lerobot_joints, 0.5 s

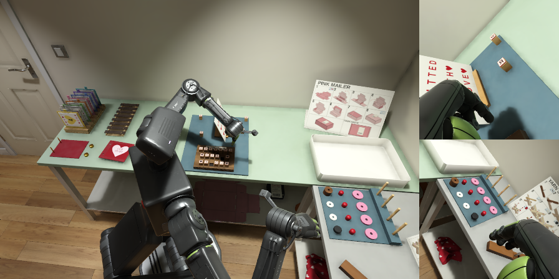R joints 33 84 8 125 87 -97 34, 360 -374 291, 0 0 -100, 100 0 0, 96, tips 15 -12 123, 21 106 124, 4 106 125, -13 107 122, -28 104 102. L joints 107 38 -119 109 70 -96 127, 469 256 90, -9 7 -99, -51 -86 -2, 16, tips 15 -25 124, 15 -68 126, 6 -44 74, -10 -40 65, -22 -39 59. Torso joints 346. Base. Camera -21 -593 1107, 26 64 -72, 92 -40 -2
{"right_j1.pos": 32.9, "right_j2.pos": 83.8, "right_j3.pos": 8.2, "right_j4.pos": 124.9, "right_j5.pos": 87.3, "right_j6.pos": -96.8, "right_j7.pos": 34.1, "right_grip.pos": 100, "right_thumb_x.pos": 14.9, "right_thumb_y.pos": -12.0, "right_thumb_z.pos": 123.1, "right_index_x.pos": 21.1, "right_index_y.pos": 105.6, "right_index_z.pos": 124.2, "right_middle_x.pos": 3.9, "right_middle_y.pos": 106.3, "right_middle_z.pos": 125.3, "right_ring_x.pos": -12.5, "right_ring_y.pos": 106.7, "right_ring_z.pos": 121.6, "right_little_x.pos": -28.1, "right_little_y.pos": 104.4, "right_little_z.pos": 102.2, "left_j1.pos": 107.2, "left_j2.pos": 38.3, "left_j3.pos": -119.5, "left_j4.pos": 109.3, "left_j5.pos": 70.4, "left_j6.pos": -96.2, "left_j7.pos": 127.2, "left_grip.pos": 16, "left_thumb_x.pos": 15.0, "left_thumb_y.pos": -25.4, "left_thumb_z.pos": 124.4, "left_index_x.pos": 15.4, "left_index_y.pos": -68.0, "left_index_z.pos": 125.7, "left_middle_x.pos": 6.1, "left_middle_y.pos": -43.8, "left_middle_z.pos": 73.7, "left_ring_x.pos": -9.7, "left_ring_y.pos": -39.9, "left_ring_z.pos": 65.2, "left_little_x.pos": -21.5, "left_little_y.pos": -39.0, "left_little_z.pos": 59.4, "t1.pos": 345.7, "forward.pos": 0.0, "left.pos": 0.0, "turn_left.pos": 0.0}

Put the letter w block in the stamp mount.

{"right_j1.pos": 32.8, "right_j2.pos": 83.7, "right_j3.pos": 8.3, "right_j4.pos": 124.7, "right_j5.pos": 87.2, "right_j6.pos": -96.9, "right_j7.pos": 34.0, "right_grip.pos": 100, "right_thumb_x.pos": 14.9, "right_thumb_y.pos": -12.0, "right_thumb_z.pos": 123.1, "right_index_x.pos": 21.1, "right_index_y.pos": 105.6, "right_index_z.pos": 124.3, "right_middle_x.pos": 3.9, "right_middle_y.pos": 106.3, "right_middle_z.pos": 125.3, "right_ring_x.pos": -12.6, "right_ring_y.pos": 106.7, "right_ring_z.pos": 121.6, "right_little_x.pos": -28.2, "right_little_y.pos": 104.3, "right_little_z.pos": 102.2, "left_j1.pos": 103.3, "left_j2.pos": 43.0, "left_j3.pos": -118.8, "left_j4.pos": 84.6, "left_j5.pos": 64.3, "left_j6.pos": -80.9, "left_j7.pos": 103.4, "left_grip.pos": 16, "left_thumb_x.pos": 15.2, "left_thumb_y.pos": -25.0, "left_thumb_z.pos": 124.5, "left_index_x.pos": 15.1, "left_index_y.pos": -67.7, "left_index_z.pos": 125.6, "left_middle_x.pos": 6.0, "left_middle_y.pos": -43.5, "left_middle_z.pos": 73.4, "left_ring_x.pos": -9.8, "left_ring_y.pos": -39.9, "left_ring_z.pos": 65.7, "left_little_x.pos": -21.1, "left_little_y.pos": -39.2, "left_little_z.pos": 59.1, "t1.pos": 345.7, "forward.pos": -0.1, "left.pos": -0.1, "turn_left.pos": 0.0}
